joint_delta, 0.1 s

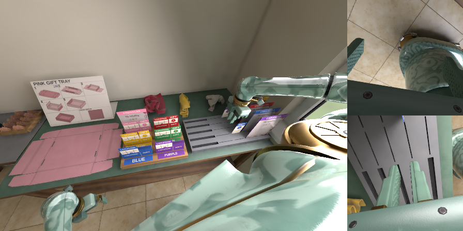R joints 71 99 -91 112 105 -77 -31, 292 -515 957, 0 0 -100, -93 37 0, 16. L joints 1 5 -1 95 41 -111 38, 346 264 736, 0 0 -100, 0 -100 0, 110. Torso joints 398. Base. Head -32 48. Camera 113 -42 1434, 57 -35 -74, -53 -85 0

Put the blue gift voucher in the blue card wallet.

R515542470450523525392500 L500499501503501496501500 T499 B500500500
